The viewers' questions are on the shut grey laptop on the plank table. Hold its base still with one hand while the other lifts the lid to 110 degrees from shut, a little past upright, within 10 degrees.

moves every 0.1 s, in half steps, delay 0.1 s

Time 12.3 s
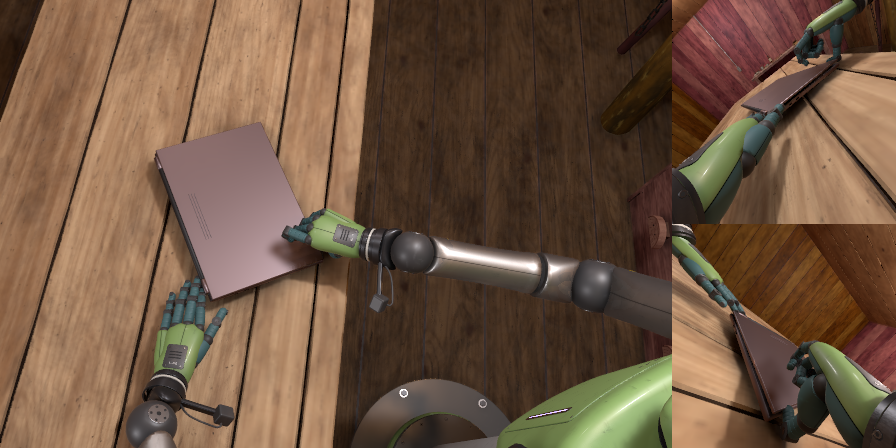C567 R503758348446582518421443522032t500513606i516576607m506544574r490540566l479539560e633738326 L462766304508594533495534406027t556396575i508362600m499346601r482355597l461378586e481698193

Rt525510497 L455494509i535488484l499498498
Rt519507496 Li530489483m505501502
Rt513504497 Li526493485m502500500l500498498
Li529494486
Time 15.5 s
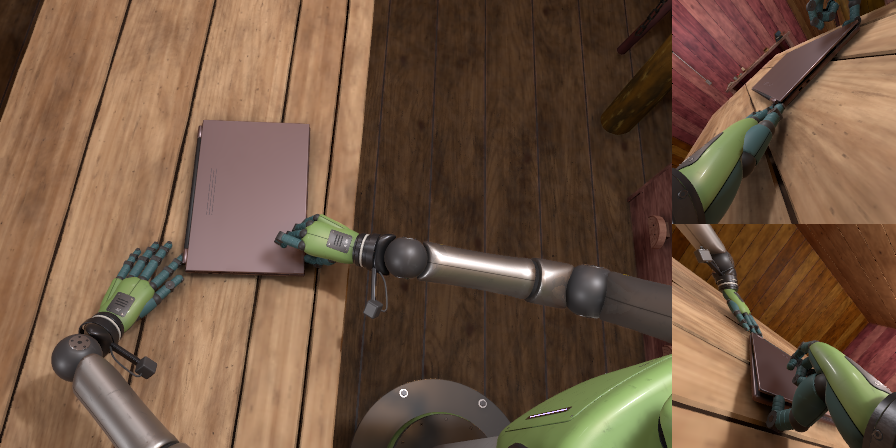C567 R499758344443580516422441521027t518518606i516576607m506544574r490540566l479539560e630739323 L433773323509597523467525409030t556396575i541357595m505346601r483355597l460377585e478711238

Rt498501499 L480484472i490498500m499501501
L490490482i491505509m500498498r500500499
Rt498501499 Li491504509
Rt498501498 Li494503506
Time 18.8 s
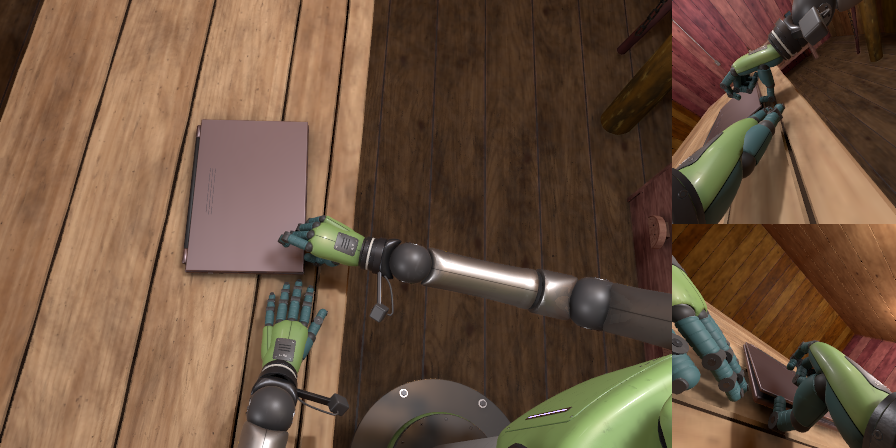C567 R499756344431570518432429518027t516518606i516576607m506544574r490540566l479539560e632742318 L502770305504598519490519402030t556396575i527356597m504347602r482355598l460377585e483700193

L493496516
L497500511
L499502510m500499499
R499498499 L499504507
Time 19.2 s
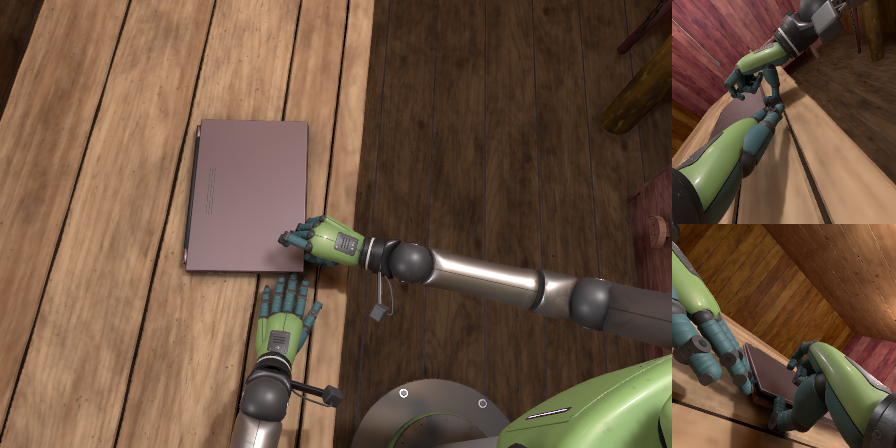C567 R499756344432570519432429518027t516518606i516576607m506544574r490540566l479539560e632742318 L500769308504598519490519402029t556396575i527356597m505347603r482355598l460377585e481700195

R499496499 L500504506
R499492499 L500504503m500499498
R496488499 L500504503
R496484499t501500498 Lm500499498
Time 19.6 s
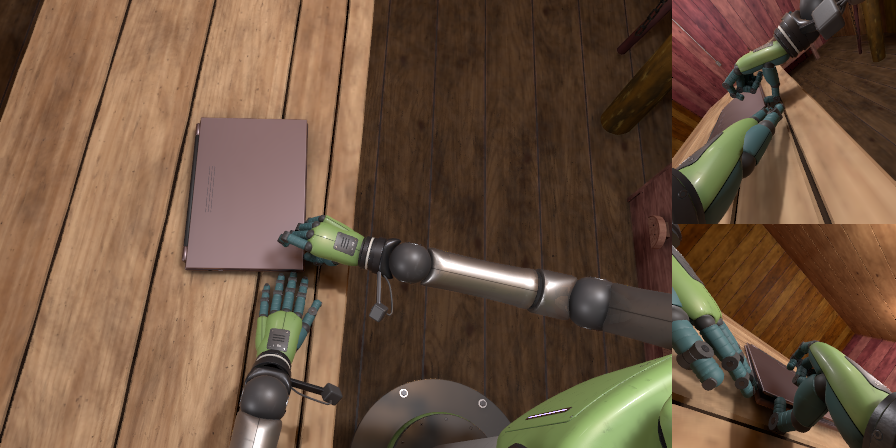C567 R499756344432571519432429518028t515517606i516576607m506544574r490540566l479539560e632742318 L500770309504598520490520403030t556396575i527356597m505346602r482355598l460377585e482702196

R497478497 Lm500501500
R499476496t502501498
R499476496 Lm500501501
R499478496t503502497 Lm500502503
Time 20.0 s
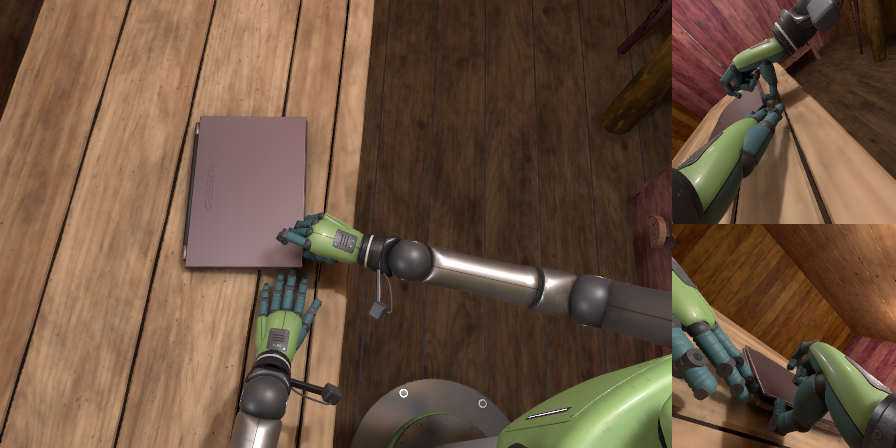C567 R499754345432571519432429518029t515516607i516576607m506544574r490540566l479539560e632742319 L499770309504598521490521403031t556396575i527356597m504344598r482355598l460377585e482702196

L501504499494500500500
hold
Rt503503497 Lm501505507
Rt503503497
R499488496499500501500 L500504500493500502500m501506508
R499486496499500504500t504504496 L501504499490500502500m501508509
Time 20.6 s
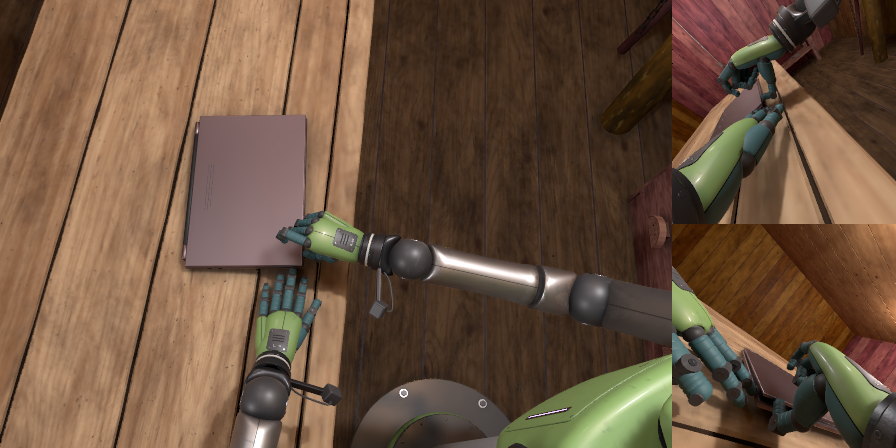C567 R499753345432570519432429517029t515516608i516576607m506544574r490540566l479539560e632741320 L499769309504598521490522403032t556396575i527356597m504342596r482355598l460377585e482702196

R497484494500500508500 L501504496484500502500m500508510
R497482494500500508500 L501506496483502500500m501509511
R497480494502500507500t503504496 L501506496484502502500m502511512
R499478496500500506500 L501506496484502502500m502510511
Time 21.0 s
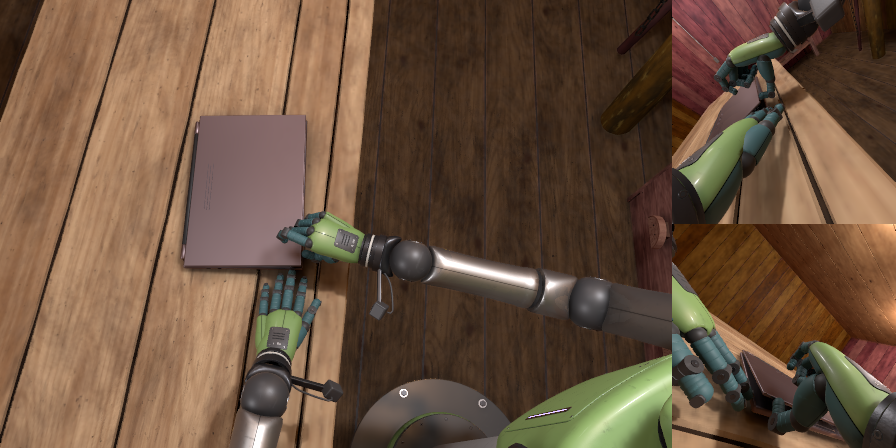C567 R498752345429567519435426517029t516516608i516576607m506544574r490540566l479539560e632742318 L499769309504599517490517402031t556396575i527356597m503344598r482355598l460377585e481702197

R499478496500502506500t502505496 L501506496484502502500m503510511
R497480497 L501506496484502502500m503510510
R497480497 Lm504510511
R497482497497500503500 Lm504511512
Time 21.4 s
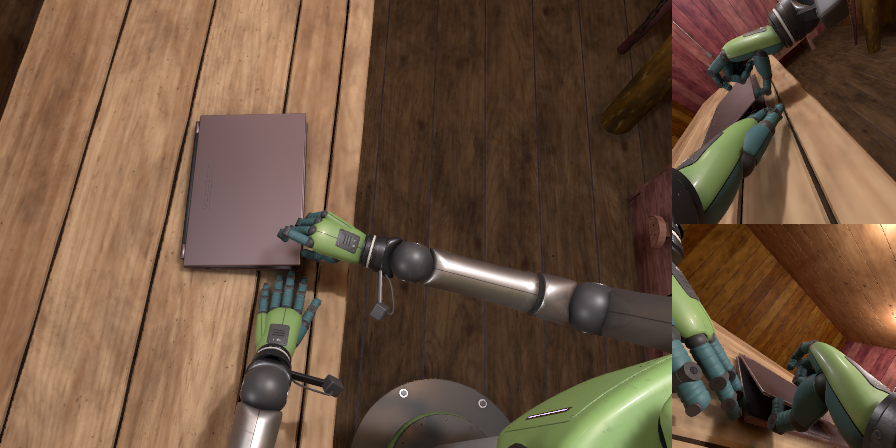C567 R498750345427565521437424516029t517516608i516576607m506544574r490540566l479539560e632743316 L499769308503599512490512401031t556396575i527356597m502345600r482355598l460377585e481702198

R499484496
Lm505510511
Rt501505495 Lm505510510
Lm505509510
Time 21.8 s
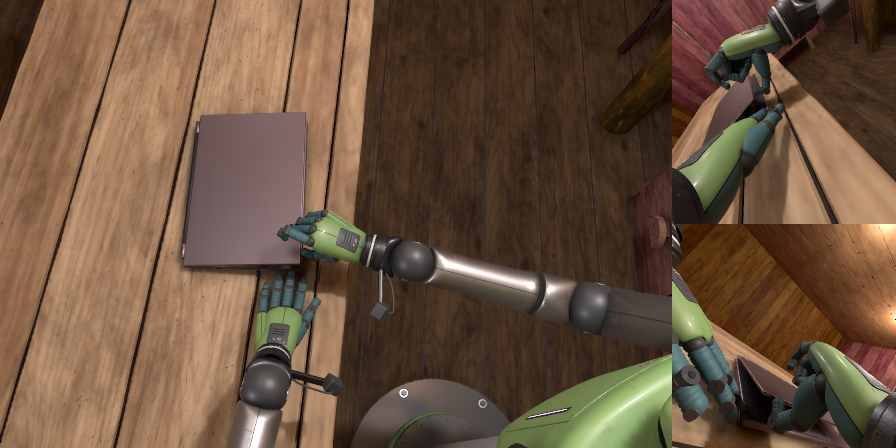C567 R498749345426564520438423516028t517517608i516576607m506544574r490540566l479539560e632743316 L499768308502599511490511401030t556396575i527356597m503345601r482355598l460377585e481702198

hold
R494482497499500499500t501504496 Lm506510510
R491472497497500494500
R489458497496500490500t501503496
R483448497496500487500 Lm506512511
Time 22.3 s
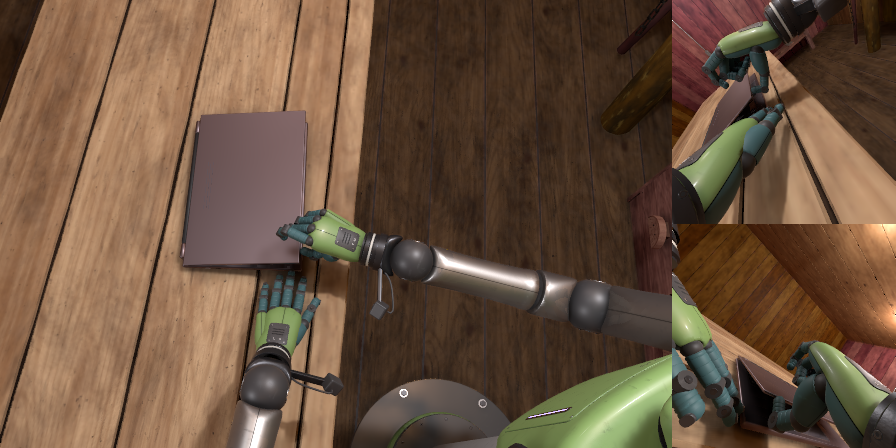C567 R498748345427565520437424517027t517518607i516576607m506544574r490540566l479539560e631742318 L499768308502599511490511401031t556396575i527356597m503345600r482355598l460377585e481702198

R479444499496500484500 Lm506513512
R477444497494500483500t501503497
R480450497494500486500 Lm507513512
R483458497496500490500 Lm507513513
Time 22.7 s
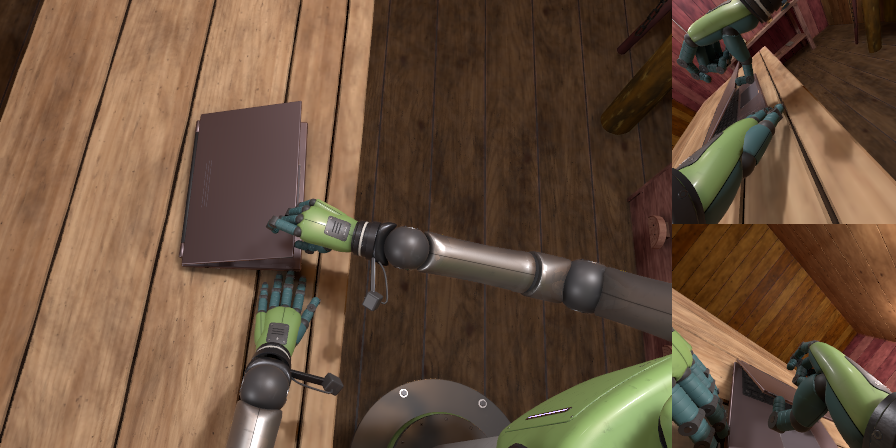C567 R495739345436574518428433519027t517518607i516576607m506544574r490540566l479539560e626737326 L499768308502599511491511401030t556396575i527356597m503346601r482355598l460377585e481702198

R487470496 Lm507514513
R493482496499500499500t501503496
Lm507514513
hold
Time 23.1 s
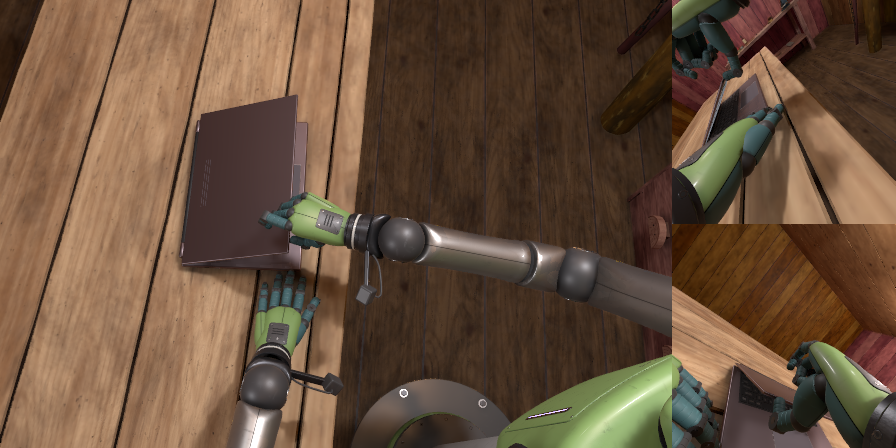C567 R493735345439578517425437520028t516517608i516576607m506544574r490540566l479539560e623734329 L499768308502599511491512401030t556396575i527356597m503346601r482355598l460377585e481702198

Rt502502497
R503494497t501497503i499506506 L504514493489502500500m508514513
R513504498t500491512i499512514
R538508507497500492500t499484517i499515516 Lm507515514
R570506520494498480500t498481513i500515511e554482553 Lm505515514
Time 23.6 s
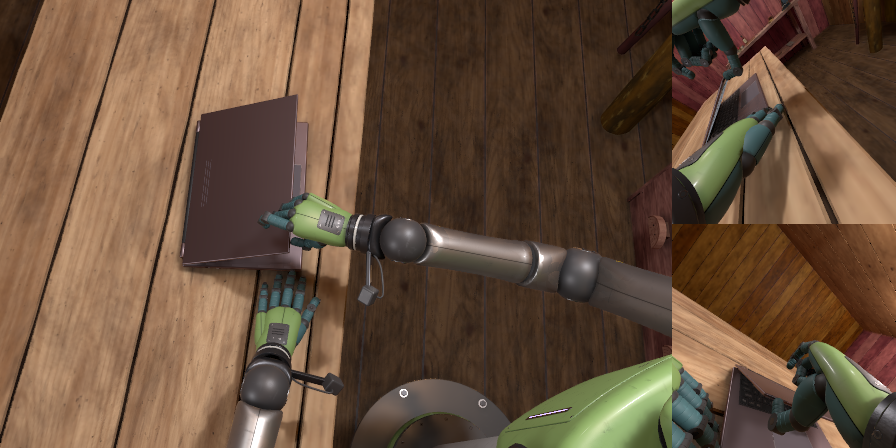C567 R494735344438577516425436520034t517514612i515583615m506544574r490540566l479539560e624734329 L499768308502599511491512401030t556396575i527356597m506346601r482355598l460377585e481702198

R584500526493496470500t500483504i501511504 Lm503515515
R580498527491496466500t500487498i501510499
R570502523491496463500t500492498i500507498 L501510493m502515515
R558510520491494463500 L503504491492500500500m501515514
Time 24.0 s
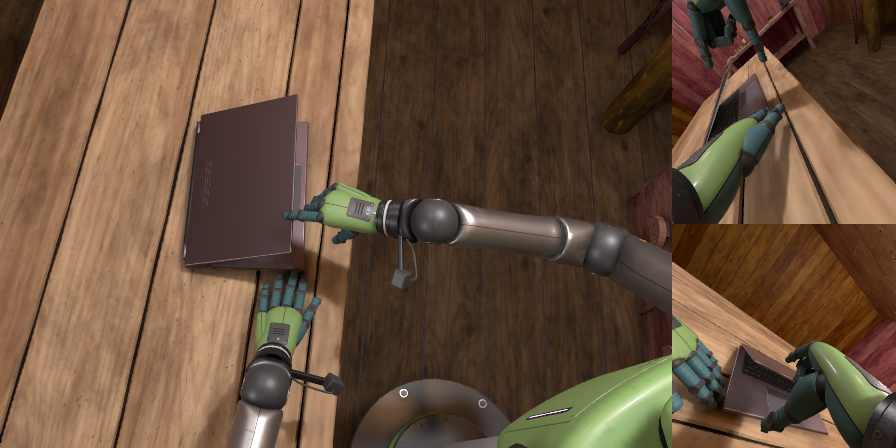C567 R510735349454588511414452521065t516492624i515601625m506544574r490540566l479539560e635728341 L499768308503599511490511401030t556396575i527356597m508346601r482355598l460377585e481702198

R543524519492494465500 L503496489497498497500m500516514e501498493
R529540517492494465500 L504488490503496494500m500509508e503490486
R513554513494494466500 L506484491510492493500m499506505
R499564513494494469500 L507484498517488491500m498500500
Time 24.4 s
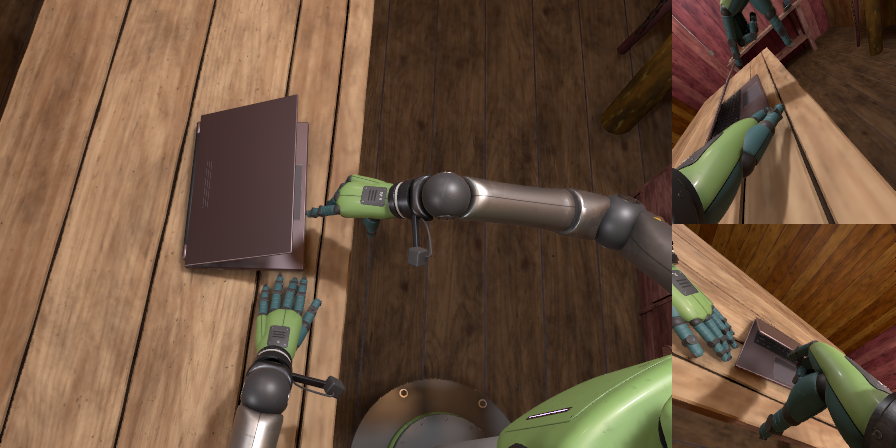C567 R521741352478598504404478519072t515488623i515605624m506544574r490540566l479539560e637721349 L500766307505599513492513401024t556396575i527356597m509357612r482355598l460377585e481701196

R482562510494494475500 L509486508522484488500m496491492
R468552507497496480500 L510490518525482488500m497489490
R462542505498498487500 L510498530525484488500m498491491
R462532505500500492500 L509502539525484488500
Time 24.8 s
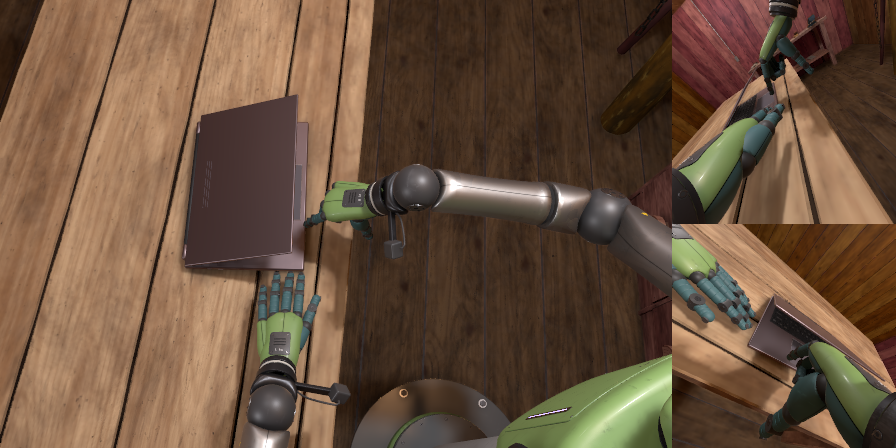C567 R519754354498600500401498515072t515488623i515605624m506544574r490540566l479539560e628718349 L502763309510595529505529404027t556396575i527356597m505351607r482355598l460377585e487705190

R472528503 L506502548525484488500
R486526500 L506502551523486491500
R497524500 L505496547518490493500
R503528500i501500500 L502490538514492494500
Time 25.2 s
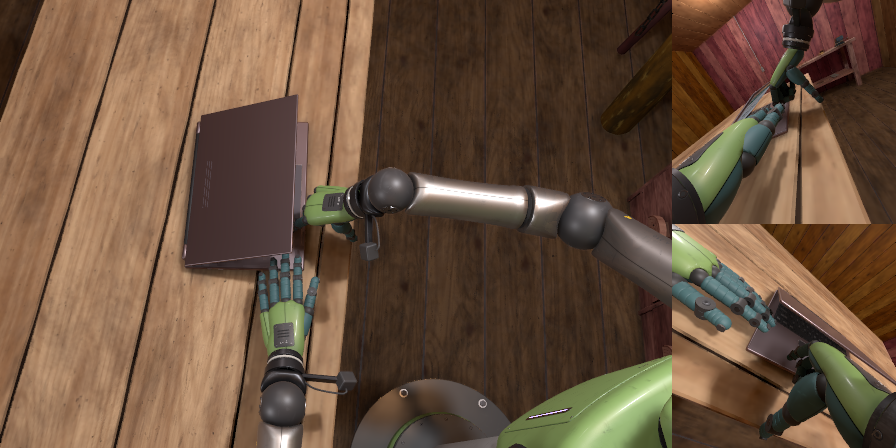C567 R513759355501600500401501515072t515488623i514606623m506544574r490540566l479539560e621717347 L504763320513587548519545413029t556396575i527356597m505347602r482355598l460377585e499721192

R503528500 L495478523508494497500
R504524501498500493500 L487462510503496500500
Ri502495502 L480452506500494503500
Ri502493503 L476446507501492504500r500499499
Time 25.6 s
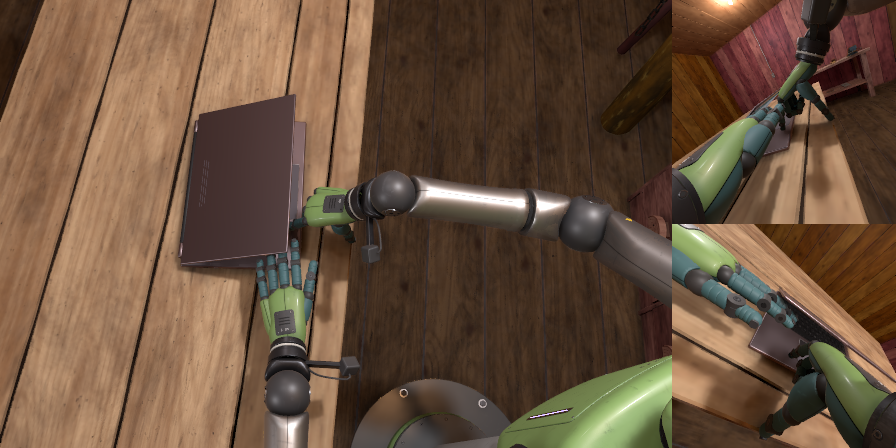C567 R512760355498600500401498515075t515488623i514611621m506544574r490540566l479539560e621718346 L503758326513583554524550417029t556396575i527356597m505348604r483355598l460377585e503726195

Ri502489504 L472434509506490508500m501496496r500499498
R507518498i502486506 L470436510504488513500m501493492
Ri502483506 L466440512504486513500m501492491r500495494
Ri502480507 L463444512504486516500m501492490r501492492
